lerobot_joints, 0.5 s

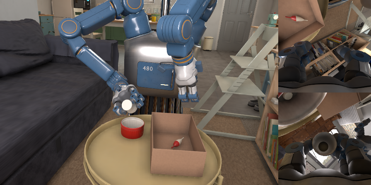R joints 53 94 26 112 -60 -58 -105, 476 -51 622, 86 49 -11, -33 71 62, 27, tips 0 -27 115, 15 25 117, -16 20 117. L joints -4 67 4 69 -36 84 19, 488 156 721, -45 32 -83, -86 8 50, 56, tips 0 40 116, 15 -38 117, -15 -38 118. Torso joints 38. Camera 1154 114 941, -92 -18 -36, -21 98 5
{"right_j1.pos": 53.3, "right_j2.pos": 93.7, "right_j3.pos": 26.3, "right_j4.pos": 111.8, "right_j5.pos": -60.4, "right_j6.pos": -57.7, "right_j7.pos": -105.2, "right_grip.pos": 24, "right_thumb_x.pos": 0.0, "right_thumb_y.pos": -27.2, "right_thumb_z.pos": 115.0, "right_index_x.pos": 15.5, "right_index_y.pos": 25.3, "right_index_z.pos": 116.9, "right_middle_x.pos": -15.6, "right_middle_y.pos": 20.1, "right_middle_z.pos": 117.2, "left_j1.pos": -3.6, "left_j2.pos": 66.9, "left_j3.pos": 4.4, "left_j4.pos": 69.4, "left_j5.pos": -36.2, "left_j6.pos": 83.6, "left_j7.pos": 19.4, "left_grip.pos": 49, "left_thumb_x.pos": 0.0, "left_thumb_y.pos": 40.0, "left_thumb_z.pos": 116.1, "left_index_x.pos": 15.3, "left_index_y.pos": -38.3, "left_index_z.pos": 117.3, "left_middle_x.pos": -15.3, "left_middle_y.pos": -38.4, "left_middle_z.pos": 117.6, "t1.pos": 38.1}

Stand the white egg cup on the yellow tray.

{"right_j1.pos": 65.1, "right_j2.pos": 100.6, "right_j3.pos": 35.0, "right_j4.pos": 111.9, "right_j5.pos": -64.0, "right_j6.pos": -45.1, "right_j7.pos": -54.0, "right_grip.pos": 10, "right_thumb_x.pos": 0.0, "right_thumb_y.pos": -16.2, "right_thumb_z.pos": 110.0, "right_index_x.pos": 15.4, "right_index_y.pos": 17.2, "right_index_z.pos": 112.9, "right_middle_x.pos": -13.6, "right_middle_y.pos": 6.1, "right_middle_z.pos": 110.3, "left_j1.pos": -3.6, "left_j2.pos": 66.8, "left_j3.pos": 4.4, "left_j4.pos": 69.4, "left_j5.pos": -36.2, "left_j6.pos": 83.6, "left_j7.pos": 19.3, "left_grip.pos": 49, "left_thumb_x.pos": 0.0, "left_thumb_y.pos": 40.2, "left_thumb_z.pos": 116.1, "left_index_x.pos": 15.0, "left_index_y.pos": -38.5, "left_index_z.pos": 117.9, "left_middle_x.pos": -15.4, "left_middle_y.pos": -38.1, "left_middle_z.pos": 117.5, "t1.pos": 37.2}
